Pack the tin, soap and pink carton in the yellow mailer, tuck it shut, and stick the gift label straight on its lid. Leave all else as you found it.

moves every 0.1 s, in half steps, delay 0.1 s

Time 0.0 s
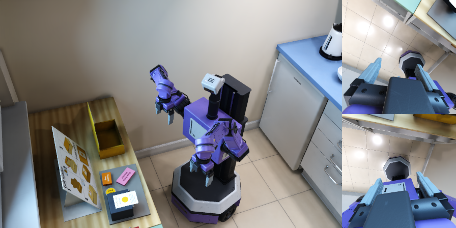C543 R498842606500600500436500577094e488823681 L542837503500600500436500577094e577820569

hold
R500498500 L500498500
R500492500e500492500 L500492500e500492500
R500484500e500484500 L500484500e500484500
R500474500e500472500 L500472500e498472501
R500464500e498462501 L500462500e498462501
R500452500e498452501 L500452500e500452500
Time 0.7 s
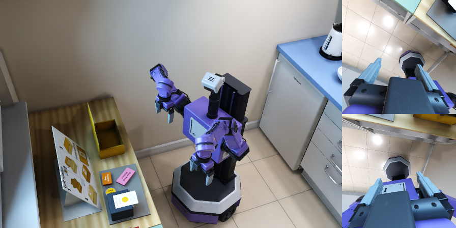C543 R498839606500600500436500577094e488821681 L542835503500600500436500577094e577819569

R500442500e502444499 L500442500e502446499
R500434500e506440498 L500434500e504442492
R500430500e508438497 L500430500e506442491
R501432502e506438498 L500432500e504442492
R501436502e503440501 L500438500e502442496
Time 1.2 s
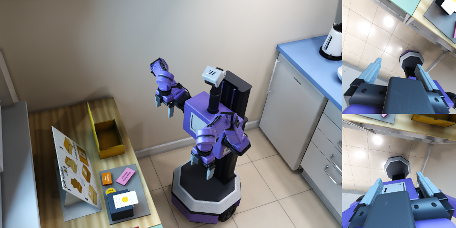C543 R498826606500600500436500577094e489808681 L542822503500600500436500577094e577806568

R500440500e501440502 L500440500e500442500
R500442500e500440500 L500442500e500440500
R500440500e500440500 L500440500e500440500
R500440500e500440500 L500438500e500440500
R500438500e502440499 L500438500e502440499
